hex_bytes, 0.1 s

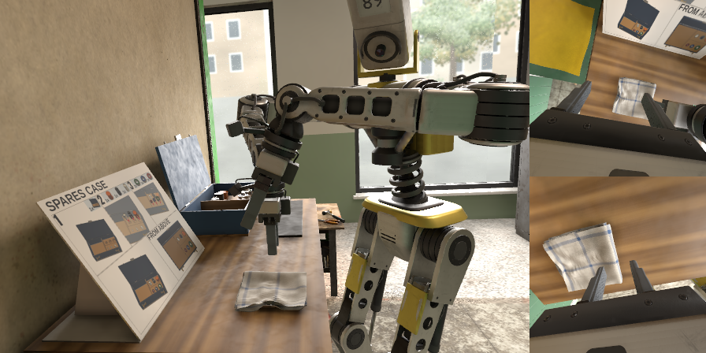R -1 325 811, 0 100 0, 11 0 99, 43. L -35 193 643, -43 90 4, 11 0 99, 90. Base. Camera 403, -1 19 98, 100 6 0

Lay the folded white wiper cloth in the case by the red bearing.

7F67E58668038038109C38008008008008008002F7800800800
